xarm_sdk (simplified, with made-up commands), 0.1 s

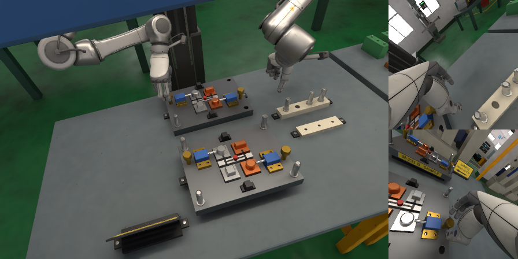R 356 -138 83, -1 0 -100, 92 -39 -1, 39, tips 14 23 133, 26 81 135, 6 76 134, -11 43 67. L 484 246 106, -1 0 -100, 97 -24 -1, 33, tips 13 -18 134, 17 -88 136, 6 -47 80, -11 -43 71. Base. Camera 1077 -162 643, -67 9 -74, 26 96 -11
right.set_servo_cartesian([355.9, -137.7, 82.9, -179.7, 0.1, 67.2])
right.set_gripper_position(320)
right.move_thumb(14.1, 23.3, 133.4)
right.move_index(25.9, 80.6, 135.1)
right.move_middle(6.4, 76.5, 134.0)
right.move_ring(-10.8, 43.4, 66.6)
left.set_servo_cartesian([484.2, 246.3, 105.8, -179.5, 0.1, 76.0])
left.set_gripper_position(272)
left.move_thumb(13.3, -18.3, 134.2)
left.move_index(16.5, -88.4, 135.8)
left.move_middle(6.4, -46.8, 80.1)
left.move_ring(-10.7, -43.2, 70.9)
base.move(0.0, 0.0, 0.0)

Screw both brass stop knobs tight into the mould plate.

right.set_servo_cartesian([360.4, -144.0, 103.2, -179.6, 0.1, 69.7])
right.set_gripper_position(341)
right.move_thumb(13.6, 22.4, 133.5)
right.move_index(25.7, 79.3, 135.1)
right.move_middle(7.4, 80.5, 135.0)
right.move_ring(-10.8, 43.4, 70.3)
left.set_servo_cartesian([501.3, 287.3, 105.6, -179.8, -0.4, 83.5])
left.set_gripper_position(189)
left.move_thumb(14.3, -25.3, 134.2)
left.move_index(16.5, -79.4, 135.8)
left.move_middle(6.9, -47.4, 80.8)
base.move(0.0, -0.1, 0.0)
